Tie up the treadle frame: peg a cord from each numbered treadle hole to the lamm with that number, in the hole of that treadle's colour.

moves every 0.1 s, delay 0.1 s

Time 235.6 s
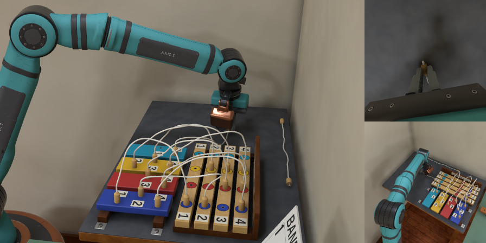C526 R540661566505599517595500470013

R499476500
R498471500
R498475501
R499484501
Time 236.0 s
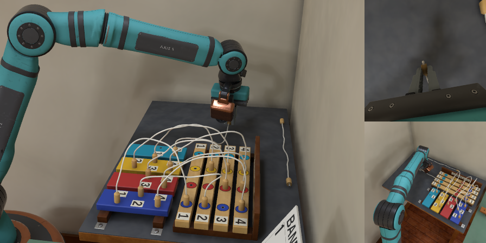C526 R540652566505599516595500470013

hold
hold
hold
hold
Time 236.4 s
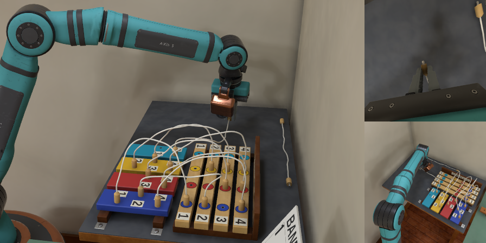C526 R540651566505599516595500470013

hold
R498486497497499500500
R496474493493499502500
R494462484487498503500
R491461475482498505500
R489464467479497506500
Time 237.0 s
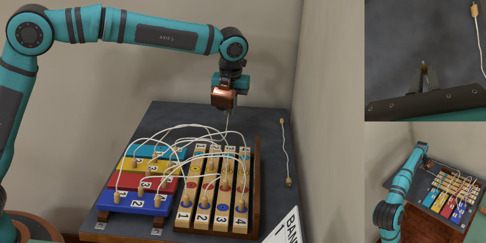C526 R539642562502600507596500472013

R487470462477497506500
R486478458477497506500
R485485455477497506500
R485491452477497506500
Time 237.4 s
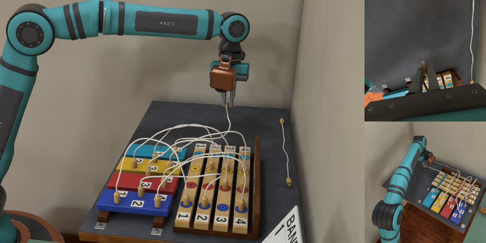C526 R534633549495598480597500475013

R484496450476497505500
R483498449476497505500
R483500448476497505500
R483501448477498505500
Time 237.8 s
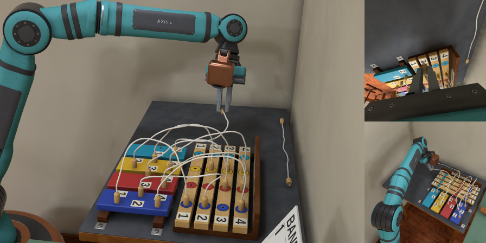C526 R530631534491589456598500478013

R484505449477497504500
R486515454478497504500
R488526461480497503500
R492531472484498503500
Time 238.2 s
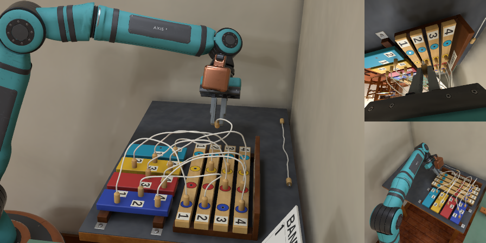C526 R524633516488574433598500482013

R495529483489499502500
R497518492
R498508497
hold
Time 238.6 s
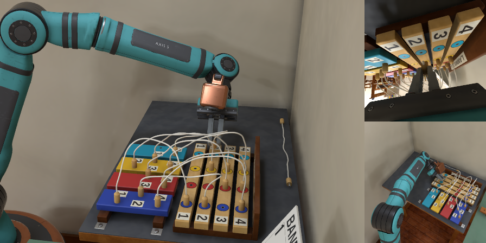C526 R523644508487562423599500483013

hold
hold
hold
R499503501
R499507502
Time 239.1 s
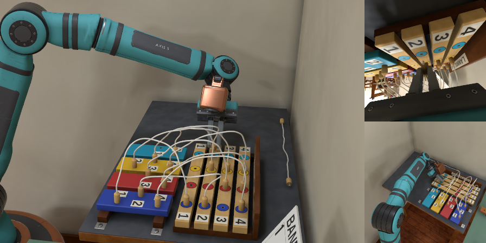C526 R522645508487562423599500483013

R499510503
R499509502
R498507500
R498504498
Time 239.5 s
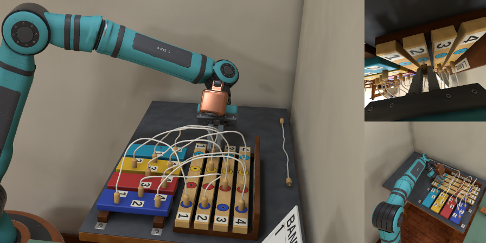C526 R522648508487562423599500483013

R499502500
R499503502
R499503503
R499502503
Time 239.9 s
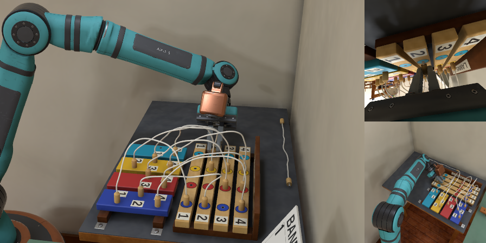C526 R522649508487562422599500483013

R499502504
R500501506
R500501507
R500501509
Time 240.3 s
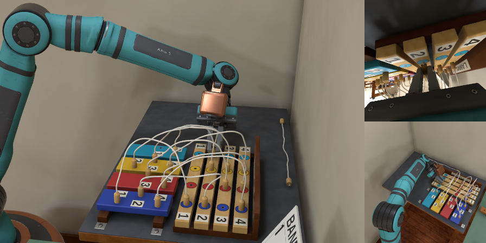C526 R523649509487561422599500483013

R500501509
R500501509
R500501506
R499501503
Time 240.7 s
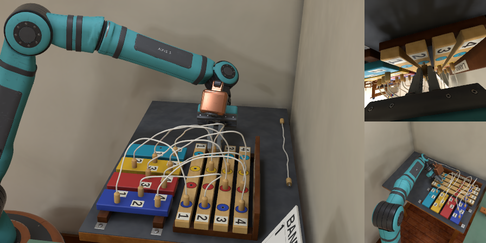C526 R523649511487561422599500483013

hold
R499502500
R499504501
R499507501
R499509501
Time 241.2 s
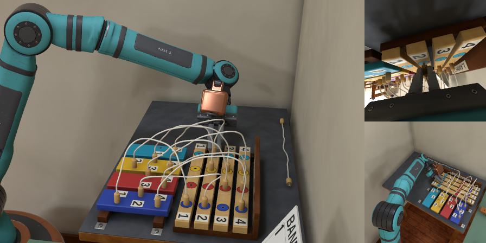C526 R523649511487561422599500483013

R499511501
hold
hold
hold
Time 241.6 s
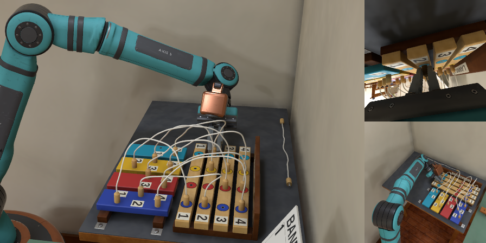C526 R523650511487561422599499483013

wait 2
R498501500
R499497500
R499496500
hold
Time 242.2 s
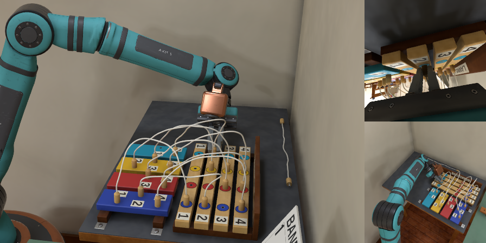C526 R523650511486562423599500483013

hold
hold
R498496500499499500510
R498496500499499500508
